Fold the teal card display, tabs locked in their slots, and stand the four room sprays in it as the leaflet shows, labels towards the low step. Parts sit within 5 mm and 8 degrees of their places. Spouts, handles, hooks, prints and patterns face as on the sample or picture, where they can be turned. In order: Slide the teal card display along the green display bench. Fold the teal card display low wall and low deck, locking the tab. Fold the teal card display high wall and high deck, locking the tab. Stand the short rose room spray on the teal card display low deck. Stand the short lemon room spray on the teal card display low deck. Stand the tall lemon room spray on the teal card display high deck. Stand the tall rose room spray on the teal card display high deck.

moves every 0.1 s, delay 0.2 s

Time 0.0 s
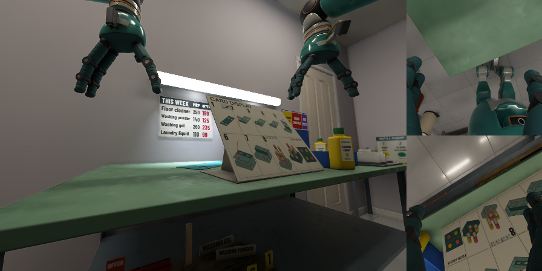C494 R581463334500600500400500506126t500425646i512574647m488574647e611429271 L461469314500600501600500493126t500575645i512426647m488426647e396432282 E504494

hold
R500498500 L500498500
R500492499e502499503 L500492499e500503507
R500485499e503496504 L500485499501500500500e500502510
R500480500501500500500e501489503 L500480500e501495508
R500475499e499486503 L500476499e503491507
R500471498e497483502 L500472499e504487506
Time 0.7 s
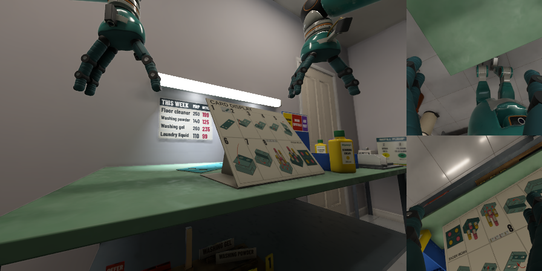C494 R581462334500600500400500506126t500425646i512574647m488574647e611432272 L461468314500600501600500493126t500575645i512426647m488426647e396436285 E504494

R500475499e497482501 L500475500e503485503
R500478500e498481500 L500478500501500500500e502484501
R500477500e497479499 L500477499e502483500
R500476499501500500500e497478497 L500477499e502481499
R500478499e497480497 L500479499e502482498
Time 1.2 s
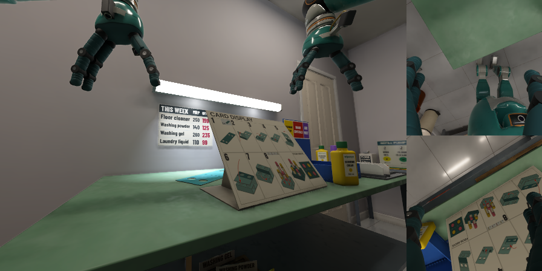C494 R581460331500600501400500506126t500425646i512574647m488574647e609434270 L461466312500600502600500494126t500575645i512426647m488426647e398441285 E504494

R500481499e497481497 L500481499e502483497
R500481500e496481497 L500481500e502483497
R500480500e495480497 L500480500e503482496
R500480499e495479496 L500480500501500500500e503482495
R500481500e493479496 L500481500e503482494
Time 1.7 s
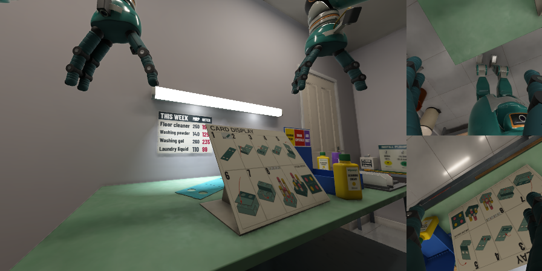C494 R580461329500600502400500506126t500425646i512574647m488574647e607436267 L461468310500600502600500494126t500575645i512426647m488426647e399443281 E504494

R500485502e490479496 L500483501499500500500e504482492
R500493503499500500500e489483496 L500491502e504486492
R501501504498500500500 L500499504498500500500e504496497
R500506504 L500504504e503505503
hold
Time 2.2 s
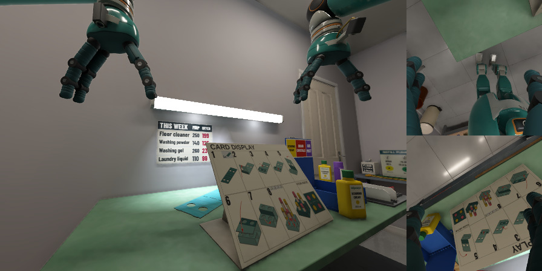C494 R580469329500600500400500506126t500425646i512574647m488574647e602442264 L461476309500600501600500493126t500575645i512426647m488426647e401451277 E504494

R500497500
R500494498501500500500
L500498498
E500530
R500499500
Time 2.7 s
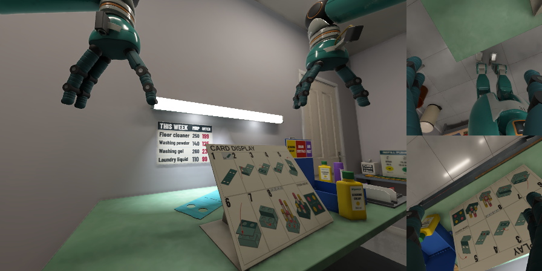C494 R580471329500600500400500506126t500425646i512574647m488574647e602442265 L461476310500600501600500493126t500575645i512426647m488426647e401452278 E504494

hold
hold
hold
hold
E493503
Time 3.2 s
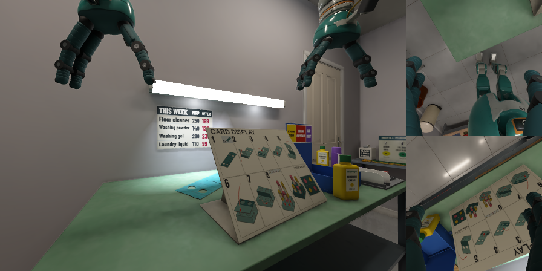C499 R580468328500600500400500506126t500425646i512574647m488574647e602439264 L461474309500600501600500494126t500575645i512426647m488426647e401450277 E504500

E471509
E442517
E420523
E418524
E437518
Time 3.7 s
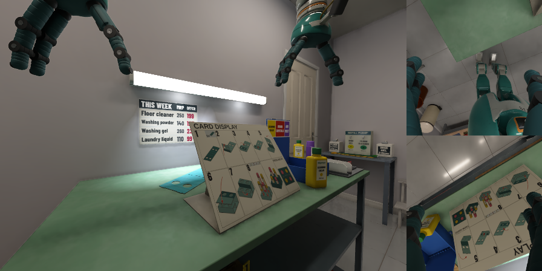C503 R559467341500600500401500486126t500425646i512574647m488574647e593438282 L445473299500600501599500513126t500575645i512426647m488426647e394448256 E492503

hold
hold
hold
hold
hold
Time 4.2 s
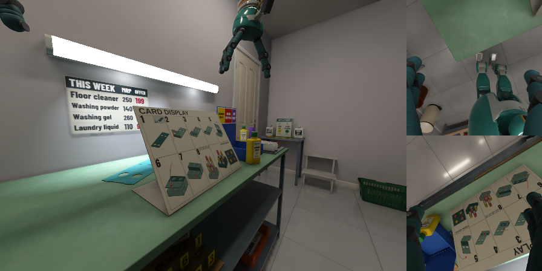C506 R533465351500600500406500465126t500425646i512574647m488574647e579436300 L431471284500600501594500534126t500575645i512426647m488426647e390447231 E480507

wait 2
B505499495
B517496484
B532492470
B544489458
B551487452
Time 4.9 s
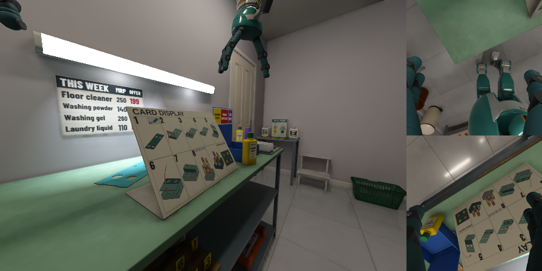C506 R532464350500600501406501465126t500425646i512574647m488574647e579437302 L431471284500600502594499534126t500575645i512426647m488426647e390447232 E480507

B550487453
B542489460
B529493471
B513497486
hold
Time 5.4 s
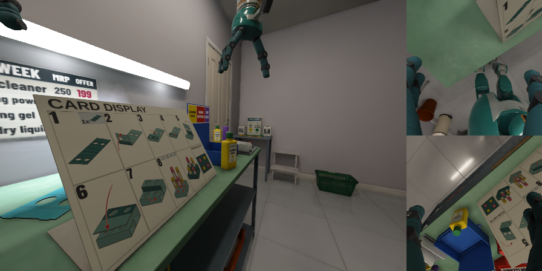C507 R533465351500600500406500465126t500425646i512574647m488574647e579436299 L431471284500600500594500534126t500575645i512426647m488426647e390447230 E480507

hold
hold
hold
hold
hold
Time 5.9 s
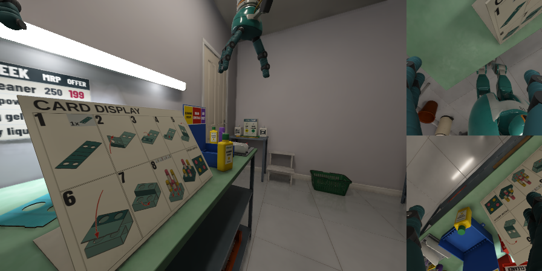C506 R532465351500600500406500465126t500425646i512574647m488574647e579436300 L431471284500600501594500534126t500575645i512426647m488426647e390447231 E480507

hold
hold
L500500500
hold
R499508502499500500500e500508505 L499507502499500500500e498506504
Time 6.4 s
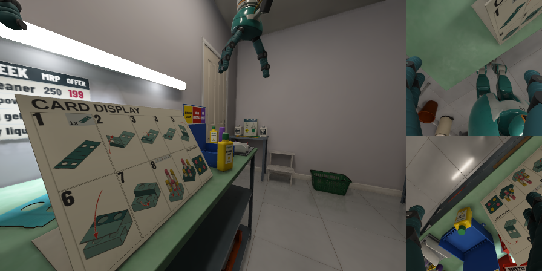C506 R532465351500600500406500465126t500425646i512574647m488574647e579436300 L431471284500600501594500534126t500575645i512426647m488426647e390447231 E480507

R499519503498500499500e502521512 L499517503498500499500e495516508
R499529504498500499500e504533517 L499527504e491526511
R499527503e508532514 L499526502e491524508
R500523499e509527510 L501524499e492522505
R501515496e507520505 L501517497e495518504
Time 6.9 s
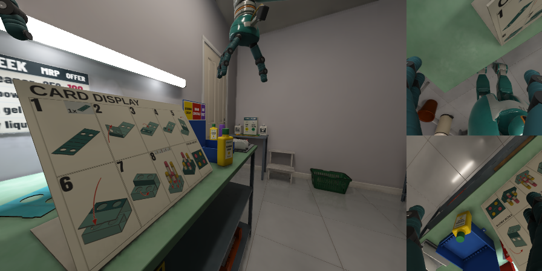C507 R532468353501600497406500465126t500425646i512574647m488574647e580439307 L430473286501600498594500534126t500575645i512426647m488426647e386447235 E480507

R501513497e506517503 L501514497e496518504
R501513498501500500500e505516502 L501514498501500500500e497517503
R500508498e503515501 L501510499e498515503
R501502497501500501500e501511501 L501504498501500501500e500510503
R501497498 L500498498
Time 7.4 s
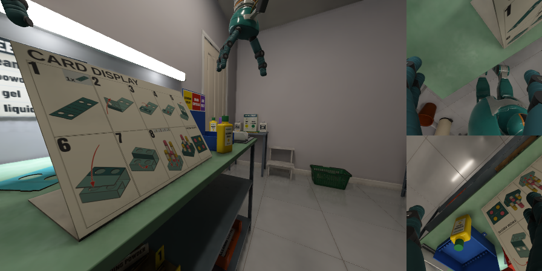C506 R531461353501600499406501465126t500425646i512574647m488574647e583435311 L430467287501600500594499534126t500575645i512426647m488426647e383443239 E480507

R501498499 L500498499
hold
hold
hold
E511501
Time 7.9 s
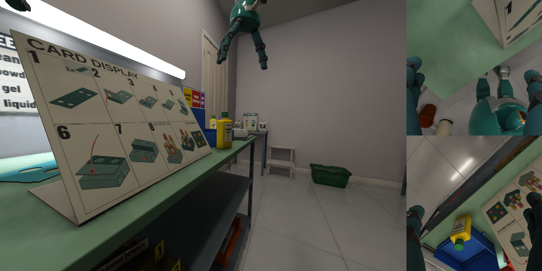C506 R532458353500600500406500465126t500425646i512574647m488574647e583434311 L430464287500600501594500534126t500575645i512426647m488426647e383441239 E480507

E536505
E569509
E598512
E612514
E606513
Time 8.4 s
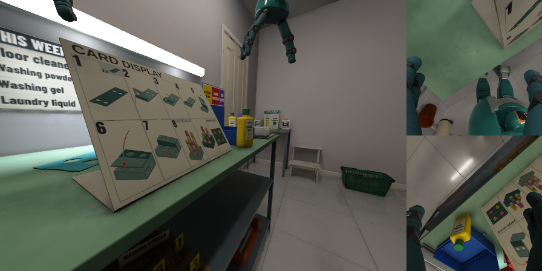C508 R561458342500600500401500488126t500425646i512574647m488574647e601433289 L447464302500600501599500511126t500575645i512426647m488426647e390440267 E494509

E582510
hold
hold
hold
hold
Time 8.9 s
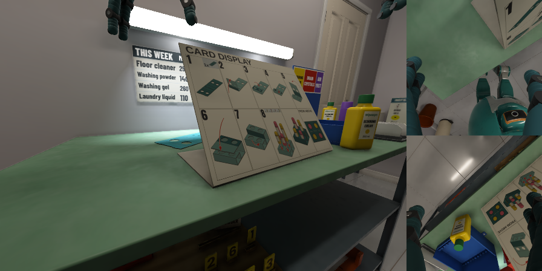C511 R602456310500600500404500528126t500425646i512574647m488574647e618432245 L481463318500600501596500471126t500575645i512426647m488426647e415439308 E517511

hold
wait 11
L500491501t500493500i500507500m500507500e500491496
L500481504t500488500i500512500m500512500e501481492
L500471515500503500500t500489500i500511500m500511500e505473489
L500467527500507500500t500491500i500511500m500511500e511468487
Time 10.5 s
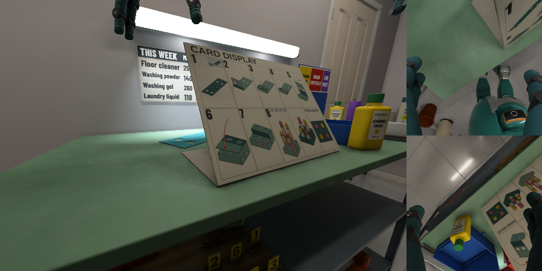C511 R603456309500600500404500529126t500425646i512574647m488574647e618432244 L482460318500600501595500470123t500571646i512431647m488431647e416435307 E517511

L501476540500508500500t500493500i500511500m500511500e516476492
L502490548500508500500t500494500i500511500m500511500e520487499
L502504551500508500500t500494500i500511500m500511500e520492502
L501515551501508500500t500494499i500511497m500511497e519496503
L501523549501507500500t500493500i500511493m500511493e519504507
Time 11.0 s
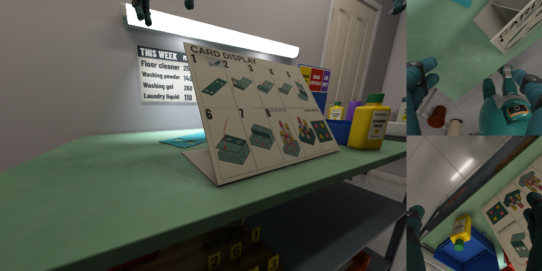C511 R603456309500600500404500529126t500425646i512574647m488574647e618432244 L482449337500600499591499459092t500557646i512448647m488448647e426424304 E517511

L501529545501506500500t500492500i500512487m500512487
L502535542501506500500t500491497i500507491m500507491
L502539538501506500500t500491494i500504493m500504493
L501542534501505500500t500491490i500503495m500503495
L501544530501504500500t500492490
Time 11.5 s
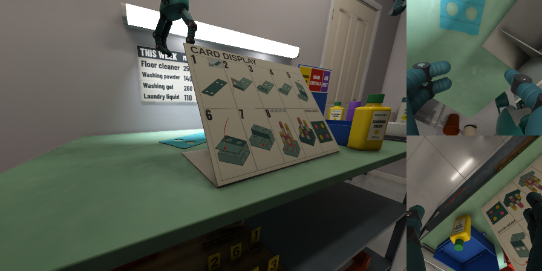C511 R603457309500600500404500529126t500425646i512574647m488574647e618432244 L483463362500600500585500448063t500545644i512465635m488465635e436431310 E517511

L501546527500504500500t500496494i500501498m500501498
L501548523500505500500t500498496
L501550519501505500500t500498496
L500550516501504500500t500498502i500502500m500502500
L500551513t500500501i500499500m500499500
